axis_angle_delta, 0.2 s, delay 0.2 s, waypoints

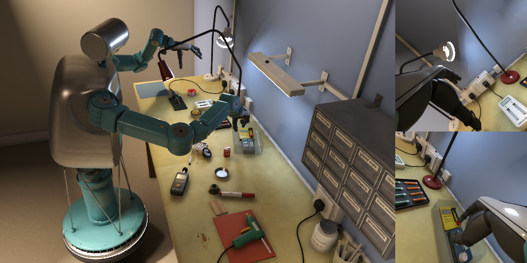R 692 -182 96, 2 10 -99, 91 40 6, 18, tips 15 23 124, 15 69 125, 6 43 73. L 572 249 254, 39 0 -92, -92 0 -39, 96, tips 15 12 123, 21 -106 124, 4 -106 125. Camera 177 -1290 910, 22 79 -57, 96 -27 0

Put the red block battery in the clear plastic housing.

right position: -2.6 -1.9 -0.2; rotation: -0.11 -0.10 0.99 18.1; gripper: 2.0; thumb: 0.0 -0.1 0.0; index: 0.0 0.2 0.0; middle: 0.0 0.0 0.1
left position: 0.0 0.0 0.1; rotation: 0.72 0.68 0.16 0.3
